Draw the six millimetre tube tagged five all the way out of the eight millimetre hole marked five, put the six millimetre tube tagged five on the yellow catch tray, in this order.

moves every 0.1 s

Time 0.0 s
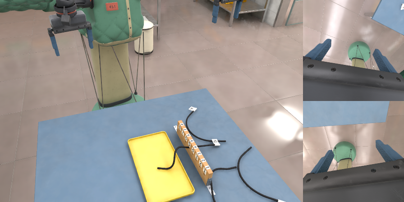C539 R431605451500600500411500455109e311570486 L582602515500600500411500455110e632565629

R500499501 L500499501
R503500500500501500500
R508502497500504500493
R518505492500508500500
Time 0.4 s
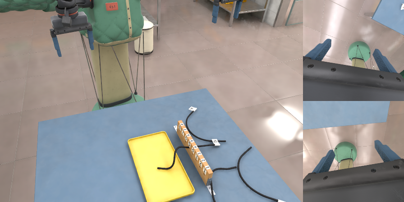C539 R433606450500600500409500459102e312570485 L582602515500600500411500455110e632565629

R529509486500513500493
R538512482500516500500
R543514480499519500494e544491475
R544514479499519500500e546491476
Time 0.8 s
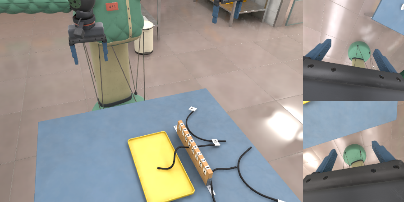C539 R449612441500600500402500482091e325567477 L582602514500600500411500455110e632565629

R543514480499519500494e547494477
R543515480500520499500e548498478
R544515479499520499494e550499479
R543514478499519500500e551501480
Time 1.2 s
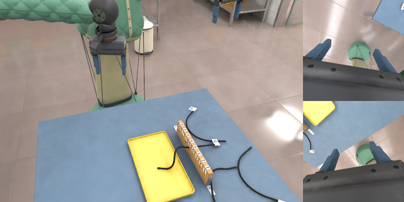C539 R467619432500600500400500509079e343565469 L582602515500600500411500455110e632565629

R544515478499519500494e553502481
R544515478499520499500e551502484
R543515479499520499494
R543514478499520499500
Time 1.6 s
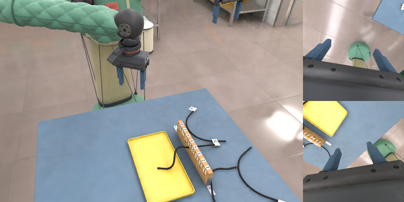C539 R485626423500600500407499537067e362564462 L582602515500600500411500455110e632565630

R543514478499520500494
R543515478500519499500 L498498501
R544515478500519499494e558509492
R542515478499520500500
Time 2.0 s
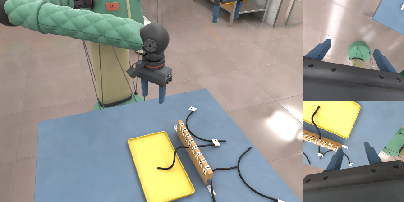C539 R504633413500600501421499561055e382567458 L582602515500600500411500455110e632565630

R543514478499520500493
R542514478499519499500
R542514478499519499494
R542515478499520499500
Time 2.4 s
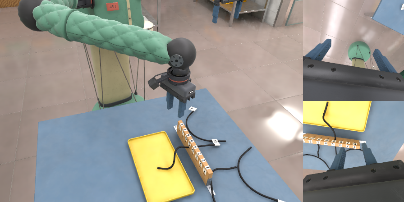C539 R522639403500600501441499581042e404571458 L582602515500600500411500455110e632565630

R543515478499520500495
R540514479499519500500
R538512481499517499500
R529509484499514499500
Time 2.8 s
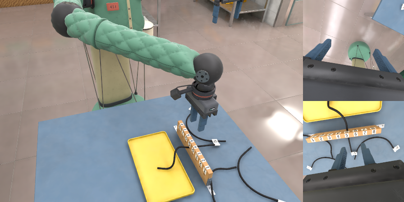C539 R539646395500600501464499593037e427578460 L582602515500600500411500455110e632564630

R519505490499509500500
R508502495499505500500
R502499498
hold
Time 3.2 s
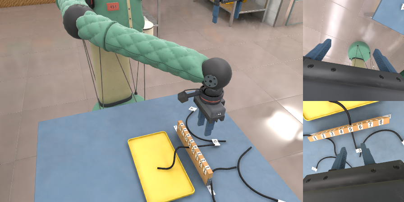C539 R543647392500600500470500595037e436580463 L582602515500600500411500455110e632564629

hold
hold
R499499501
hold
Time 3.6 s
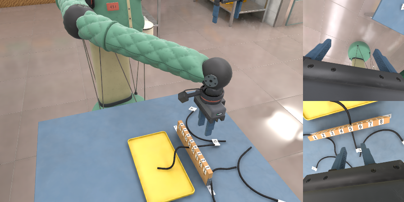C539 R543647392500600500470500595037e436580463 L582602515500600500411500455110e632564630

R497497502
hold
hold
hold
hold
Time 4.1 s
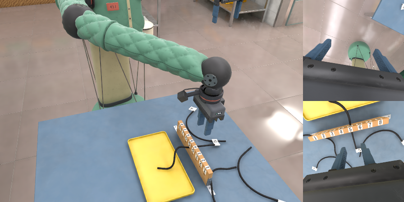C539 R543647393500600500470500595037e436580463 L582602515500600500411500455110e632564629

R498503501500500500497
R498509500
R498520500
R498528500500500499496
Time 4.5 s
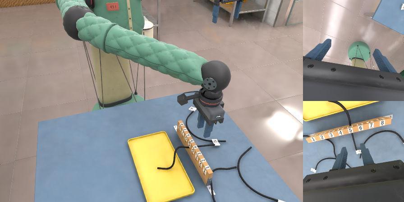C539 R543651392500600500470500595034e436582462 L582602515500600500411500455110e632564629

R497534499
R497532499500500500497e519524505
R498528500
R499521501
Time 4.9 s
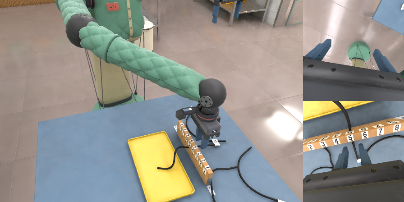C539 R542665392500600501470499595027e437589462 L582602515500600500411500455110e632565630

R498514501
R498511501
hold
R498501501
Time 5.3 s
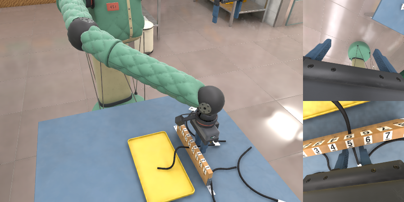C539 R542671392500600500470500595027e438592462 L582602515500600500411500455110e632565630

hold
R498498501500500500473
hold
hold
hold
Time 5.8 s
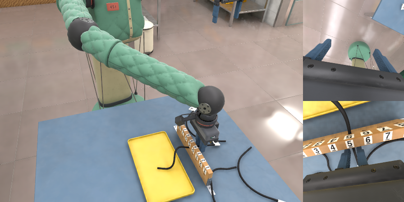C539 R542671392500600500470500595006e438592462 L582602515500600500411500455110e632565630

hold
hold
hold
hold
